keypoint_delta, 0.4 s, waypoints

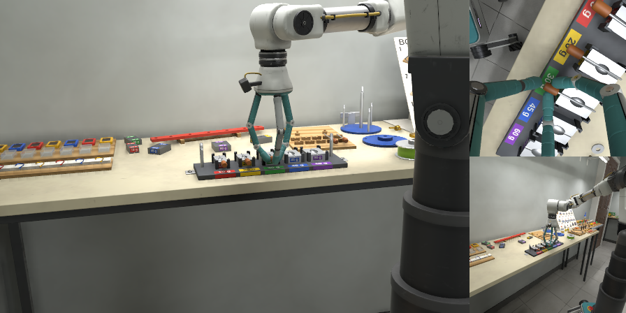R 78 306 1079, 0 100 0, -18 0 98, 14, tips 0 -15 199, 11 7 201, -10 6 201. Base. Camera 342, -1 27 96, 100 3 0

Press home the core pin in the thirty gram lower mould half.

R500499500500499496499500505t500497500i502501500m498501500 B500500500
